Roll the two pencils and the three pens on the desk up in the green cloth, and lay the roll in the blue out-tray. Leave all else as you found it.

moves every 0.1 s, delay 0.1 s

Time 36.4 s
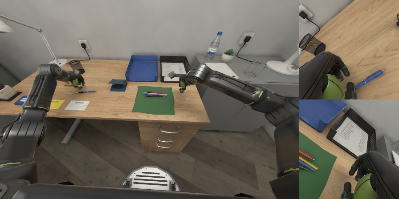C548 R552603367501600507509493599008t518531607i518563608m506544574r490540566l478539559e609562291 L384614384500600500508500400005t518468606i518438608m506457574r490459566l479461559e392585287

R550499495495500501500
R536499496
R515499497
R502499499
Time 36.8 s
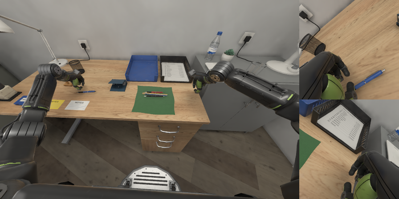C548 R571602365500600501509499600008t518531607i518563608m506544574r490540566l478539559e618560281 L384613384500600500508500400005t518468606i518438608m506457574r490459566l479461559e391585287

hold
hold
hold
hold
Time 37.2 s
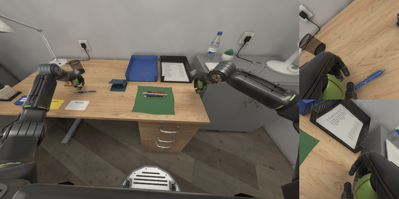C548 R572602365500600501509499600008t518531607i518563608m506544574r490540566l478539559e618560281 L384613384500600500508500400005t518468606i518438608m506457574r490459566l479461559e392585287

R500499499
hold
hold
Lt500501500i500499500
